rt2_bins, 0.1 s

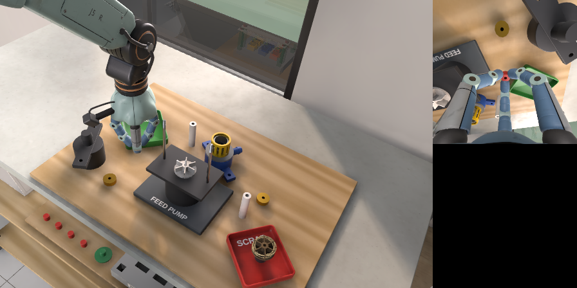R 468 -42 84, 1 0 -100, 81 58 1, 11, tips 0 -12 146, 13 7 146, -12 7 146. Camera -19 -392 689, 67 24 -71, 41 -91 9

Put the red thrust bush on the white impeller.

0 128 128 150 129 129 135 255 128 129 127 128 127 128 129 127 127
